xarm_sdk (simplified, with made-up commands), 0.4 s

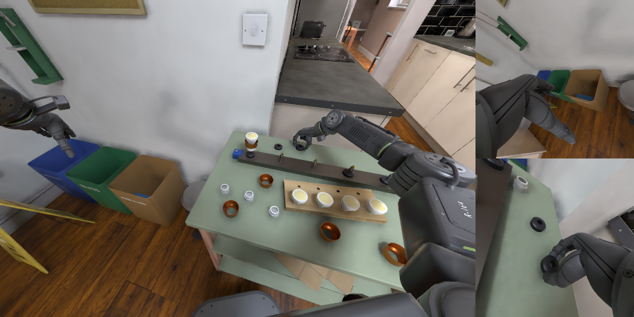R 646 -385 15, 0 0 -100, 86 51 0, 30, tips 13 18 104, 20 61 105, 5 60 105, -8 34 52, -17 33 47. L 527 380 222, 0 0 -100, -88 -48 0, 81, tips 13 10 103, 18 -89 104, 3 -90 105, -11 -90 102, -24 -88 86. Base. Head -9 44. Camera 135 -12 491, 70 -11 -70, -15 -99 0
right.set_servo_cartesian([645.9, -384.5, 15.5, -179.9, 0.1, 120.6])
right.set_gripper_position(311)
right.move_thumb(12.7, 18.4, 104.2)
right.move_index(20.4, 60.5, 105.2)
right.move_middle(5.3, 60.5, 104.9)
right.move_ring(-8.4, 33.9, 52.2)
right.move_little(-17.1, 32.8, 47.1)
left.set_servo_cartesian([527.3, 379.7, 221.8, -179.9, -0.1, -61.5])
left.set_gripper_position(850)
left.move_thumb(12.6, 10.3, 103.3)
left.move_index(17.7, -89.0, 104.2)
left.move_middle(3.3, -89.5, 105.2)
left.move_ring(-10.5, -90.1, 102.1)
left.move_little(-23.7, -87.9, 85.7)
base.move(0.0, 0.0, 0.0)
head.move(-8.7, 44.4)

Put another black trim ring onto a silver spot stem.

right.set_servo_cartesian([618.2, -381.7, 74.8, -180.2, -0.3, 126.8])
right.set_gripper_position(153)
right.move_thumb(13.5, 29.8, 101.7)
right.move_index(19.7, 53.9, 104.1)
right.move_middle(5.2, 54.7, 103.2)
right.move_ring(-8.3, 33.8, 49.0)
right.move_little(-17.5, 32.9, 44.0)
left.set_servo_cartesian([527.2, 379.7, 221.9, -179.9, -0.1, -61.5])
base.move(0.1, 0.0, 0.0)
head.move(-8.8, 44.5)
